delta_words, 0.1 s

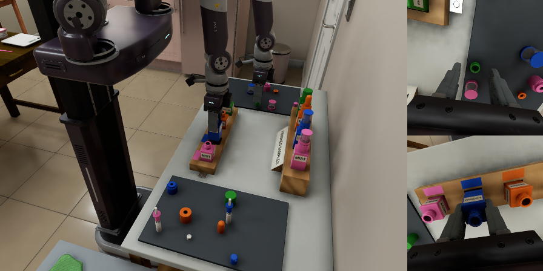R 40 559 761, 0 100 -1, 31 1 95, 37. L 218 595 997, 0 100 0, 30 0 95, 50. Base. Camera 646, 0 62 78, 100 -1 0

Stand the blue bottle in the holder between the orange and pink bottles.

R right 2 down 7 near 3 ccw 1 close 3 L right 1 down 14 near 1 close 12 B500500500
